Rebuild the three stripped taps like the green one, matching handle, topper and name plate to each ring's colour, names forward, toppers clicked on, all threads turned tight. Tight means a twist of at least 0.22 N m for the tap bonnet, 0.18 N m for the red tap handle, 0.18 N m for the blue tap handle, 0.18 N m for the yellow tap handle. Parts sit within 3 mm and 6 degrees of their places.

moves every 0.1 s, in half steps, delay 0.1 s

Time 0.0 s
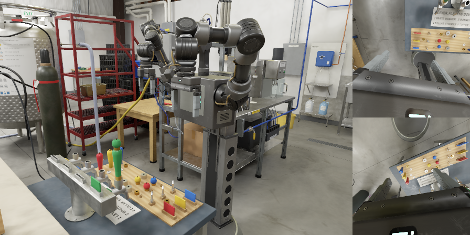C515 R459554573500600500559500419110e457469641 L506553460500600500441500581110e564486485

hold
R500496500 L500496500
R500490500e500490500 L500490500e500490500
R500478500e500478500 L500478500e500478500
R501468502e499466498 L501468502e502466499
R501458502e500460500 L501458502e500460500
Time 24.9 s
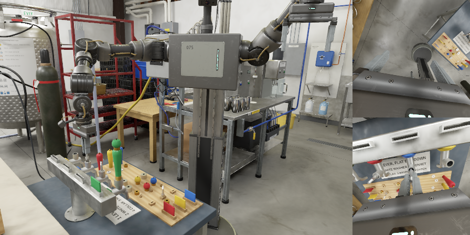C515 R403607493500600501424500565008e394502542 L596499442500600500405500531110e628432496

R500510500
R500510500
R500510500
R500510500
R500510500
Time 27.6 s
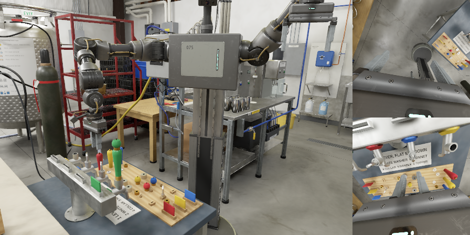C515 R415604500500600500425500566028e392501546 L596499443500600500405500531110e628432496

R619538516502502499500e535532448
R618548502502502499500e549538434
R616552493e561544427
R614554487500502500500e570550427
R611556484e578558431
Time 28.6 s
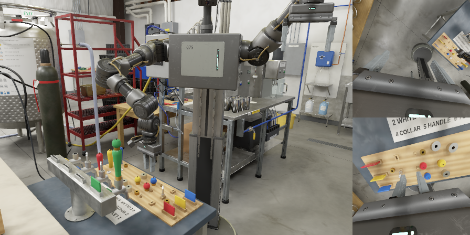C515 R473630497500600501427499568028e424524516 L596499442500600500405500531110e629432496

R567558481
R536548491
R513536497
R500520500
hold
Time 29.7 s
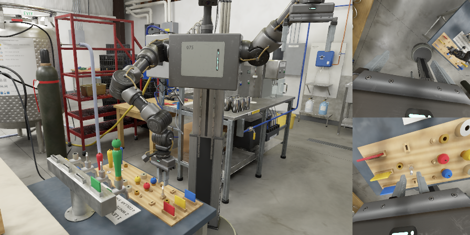C515 R485643493500600500427500569028e440536513 L596499442500600500405500531110e628432496

R500540500
R501542502
R500530500
R499516498
R498506501
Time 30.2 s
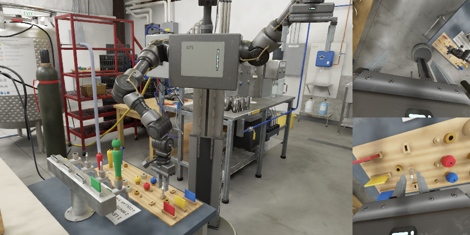C515 R485651493500600501428500569028e443541514 L596499442500600500405500531110e628432496

hold
R498500501500500500472
R500500500
hold
hold
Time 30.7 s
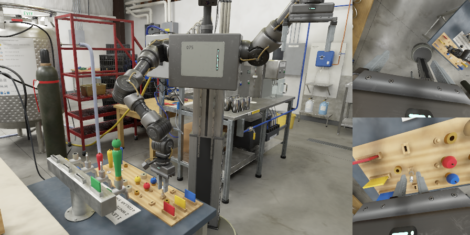C515 R485651493500600500428500569018e443542514 L596499442500600500405500531110e628432496

hold
hold
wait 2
R500476500
R496448501
R474424506
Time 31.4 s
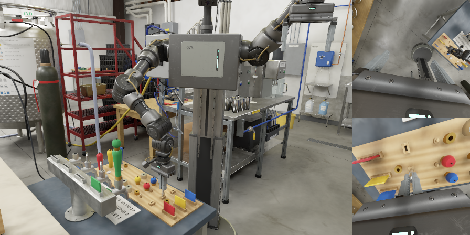C515 R485648493500600500427500569008e443541514 L596499442500600500405500531110e628432496

R448416512500498500500
R414422518e411430518
R392434523e403432533
R379440526502498499500
R378444527
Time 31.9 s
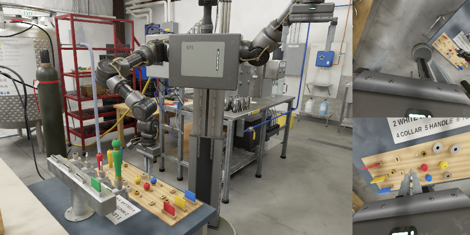C515 R466629497500600500427500568008e424525517 L596499442500600500405500531110e629432496

R378448527501498502500
R379450526501498502500
R378452525
R377454526500498500500e429452581
R374458526e438450582
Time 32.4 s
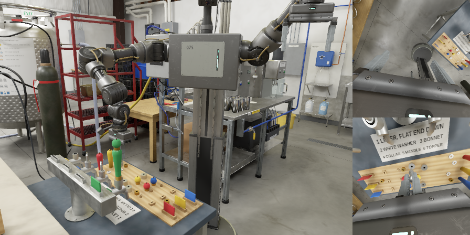C515 R434616503500600500426500567008e400512535 L596499442500600500405500531110e628432496

R372460527
R374462526
R374464526501498502500
R375466524e470488571 Le500498500
R380470523
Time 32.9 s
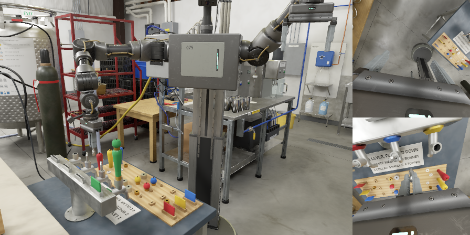C515 R399605510500600501425500566008e385501559 L596499442500600500405500531110e628432496

R396480521
R422494515500498500500
R456512510
R484520503
R497516500
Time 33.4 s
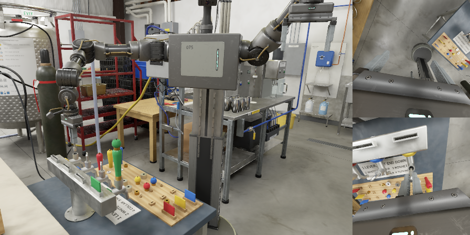C515 R381605514501600501424500565008e383502565 L596499442500600500405500531110e628432496

hold
hold
hold
hold
hold
hold
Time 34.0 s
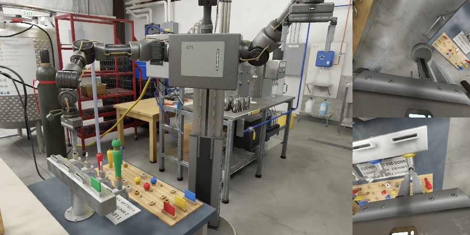C515 R381606514500600501424500565008e383502565 L596499442500600500405500531110e628432496

R502500499
R502502499
R502504499
R500506500
R500508500
R500510500
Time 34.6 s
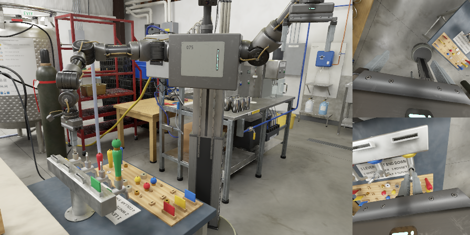C515 R381607514500600501424500565008e383503564 L596499442500600500405500531110e628432496

R500510500
R500510500
R500510500
R500510500
R501510502
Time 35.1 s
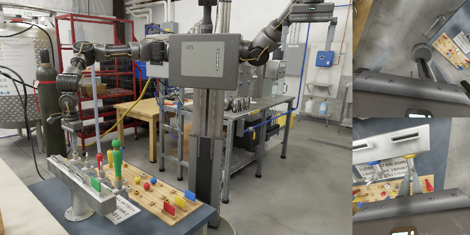C515 R381610514500600501424500565008e384505563 L596499442500600500405500531110e628432496

R500510500
R500510500
R500510500
R500508500
hold
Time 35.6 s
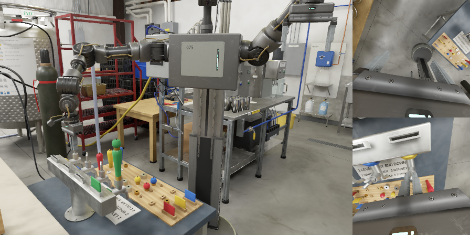C515 R381612514500600501424500565008e384506562 L596499442500600500405500531110e628432496

R500504500
hold
R500500500
hold
hold
hold
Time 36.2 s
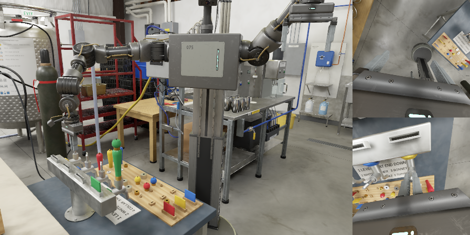C515 R381612514500600501424500565008e384506563 L596499442500600500405500531110e628432496

hold
hold
R500500500500500500510
hold
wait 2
R501494502500502500500
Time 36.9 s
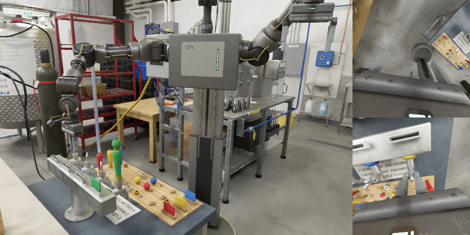C515 R381612513500600501424500565018e384506562 L596499442500600500405500531110e628432496

R503474503500514500500
R508454509498528501518
R526448528500550500500
R545462549500568500500
R560500570500584500500
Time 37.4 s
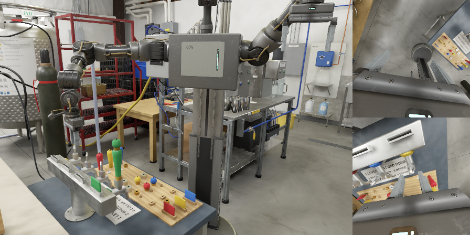C515 R385604517500600500444500583036e381503571 L596499442500600500405500531110e628432496

R566538581500592500500
R560572580502590499500e494534541
R552592573502582499500e499540527
R546604569500574500500e502550519
R540610565500568500500e506558513
